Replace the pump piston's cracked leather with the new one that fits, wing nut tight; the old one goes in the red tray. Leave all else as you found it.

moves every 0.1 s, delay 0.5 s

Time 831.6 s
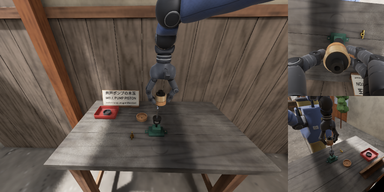C529 R519567361501600500400501502048t500464676i515534678m485536678e614459309

R497502499
R498503498
R499503498
R499504499
R499504499
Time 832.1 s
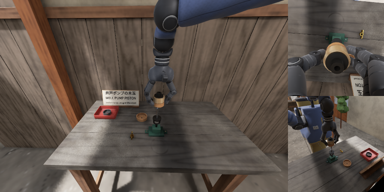C529 R518568361500600500400500502048t500464676i515534678m485536678e614460310

R499502499
hold
hold
R499510499
R499521499e503510510
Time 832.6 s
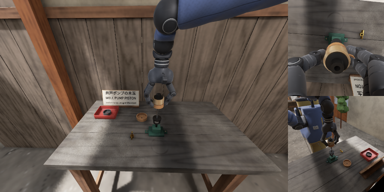C529 R517571361500600500400500502048t500464676i515534678m485536678e614461312

R499527499e502513513
R498526499e502513513
R498525499e503513513
R499522499e503512511
R499517499e503510509
